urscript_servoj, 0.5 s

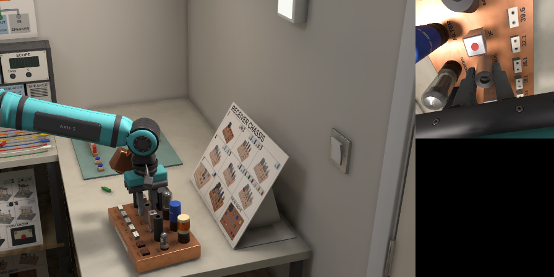R joints 84 -2 104 0 77 -113, 125 -572 85, 0 0 -100, -49 87 0, 25. Base. Camera -1236 -869 948, 90 8 -42, 9 -100 0
servoj([1.4604, -0.0279, 1.8188, 0.0012, 1.3489, -1.9722])
rq_move(196)
set_base([0.000, 0.000, 0.0000])

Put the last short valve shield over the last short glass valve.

servoj([1.4571, -0.0314, 1.8101, 0.0002, 1.3616, -1.9688])
rq_move(159)
